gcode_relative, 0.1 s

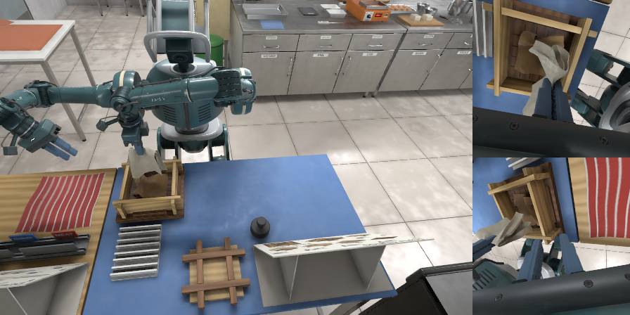R 290 -381 238, 0 52 -85, -1 -85 -52, 26. L 266 -166 212, 0 1 -100, -100 1 0, 3. Base. Camera 939 57 862, -68 12 -72, 13 99 4

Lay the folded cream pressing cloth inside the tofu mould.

T2 G91 G1 X2.5 Y-0.3 Z-14.7 A0.0 B0.0 C0.0 S0.1
